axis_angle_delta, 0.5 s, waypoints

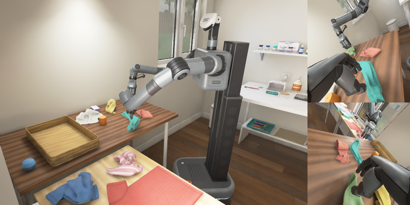R 584 -282 841, 0 1 -100, 22 98 1, 40, tips 17 18 124, 26 76 124, 6 75 125, -15 75 121. L 578 108 841, 0 -18 -98, 4 98 -18, 40, tips 17 -18 124, 26 -75 125, 6 -75 125, -15 -76 121. Base. Camera 510 1284 1378, -6 -93 -36, -100 6 2

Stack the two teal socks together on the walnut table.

right position: 0.1 0.0 0.0; rotation: 0.53 -0.15 -0.83 0.1; thumb: 0.0 0.0 0.0; index: 0.0 0.0 0.0; middle: 0.0 0.0 0.0; ring: 0.0 0.0 0.0
left position: 0.0 0.0 -2.9; gripper: 4.0; thumb: 0.0 0.1 0.0; index: 0.0 0.0 0.0; middle: 0.0 -0.1 0.0; ring: 0.0 -0.1 0.0
base: 0.0 0.0 0.0
